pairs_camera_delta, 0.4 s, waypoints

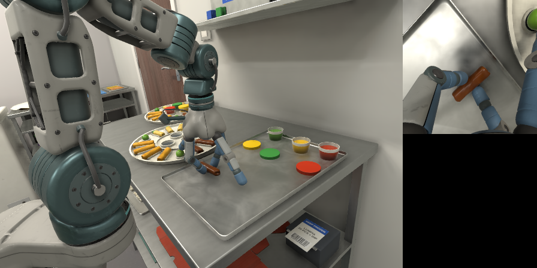R 18 81 598, 10 91 41, 78 -33 53, 17, tips 0 -18 158, 120 0 141, 0 18 158, -119 0 143. Base. Camera 320, -14 -92 -37

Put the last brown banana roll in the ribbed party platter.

position x=-3 y=-30 z=+6 rotation rx=-0.8 ry=-4.0 rz=-1.7 grip=-4 thumb thumb_x=+0 thumb_y=+2 thumb_z=+0 index index_x=+0 index_y=+0 index_z=+0 middle middle_x=+0 middle_y=-3 middle_z=-1 ring ring_x=+2 ring_y=+0 ring_z=+1 | base forward=+0 left=+0 turn_left=+0.0
